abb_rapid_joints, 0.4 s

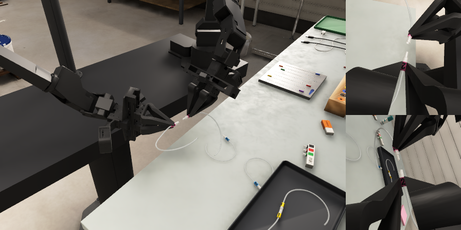R joints 69 26 112 47 -50 66, 361 6 154, 81 57 -13, 17 -1 99, 6. L joints 41 14 98 40 48 108, 368 76 160, 0 -62 -79, -100 1 0, 6. Camera 729 -308 572, -58 52 -63, 66 75 0
T_ROB_R: MoveAbsJ [69.4,26.0,112.2,47.0,-50.0,66.4], vmax, fine, tool0;
T_ROB_R: g_MoveTo 5.6;
T_ROB_L: MoveAbsJ [40.9,14.4,98.3,39.6,47.6,108.2], vmax, fine, tool0;
T_ROB_L: g_MoveTo 5.6;

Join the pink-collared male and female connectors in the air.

T_ROB_R: MoveAbsJ [69.5,26.0,112.1,43.6,-50.0,66.0], vmax, fine, tool0;
T_ROB_R: g_MoveTo 0.0;
T_ROB_L: MoveAbsJ [41.2,14.6,98.0,41.4,47.6,108.6], vmax, fine, tool0;
T_ROB_L: g_MoveTo 0.0;
